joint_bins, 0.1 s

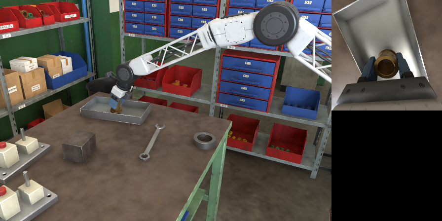R joints 1 34 20 65 1 35 -2, 1162 -22 936, 43 0 -90, 0 -100 0, 47. Camera 434 1012 1506, 37 -82 -44, -91 -42 3

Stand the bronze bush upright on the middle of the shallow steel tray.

128 128 128 128 128 127 128 99
